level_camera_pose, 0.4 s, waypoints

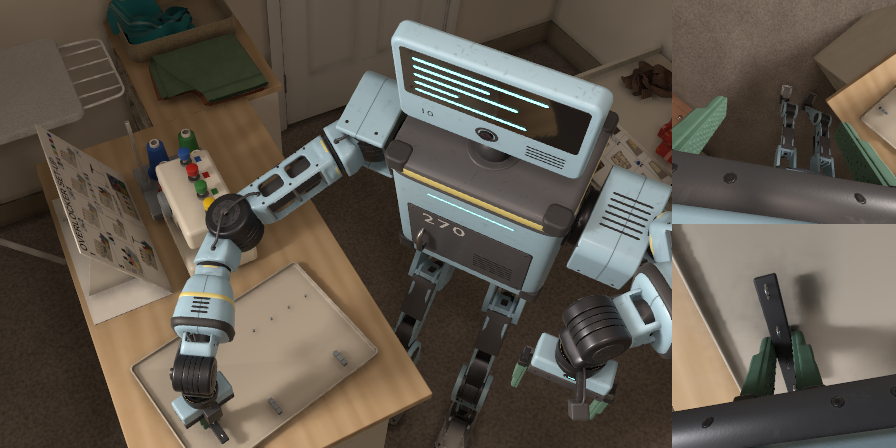R -248 1394 566, 0 100 0, 78 1 62, 18. L 352 1025 458, -1 100 0, -90 -1 43, 110. Base. Camera 1430, 1 79 61, 100 -1 0
R438848392500600500578501562018 L588756365499600500410499543110 B500500500

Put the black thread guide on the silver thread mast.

R428827421500600499580501560000
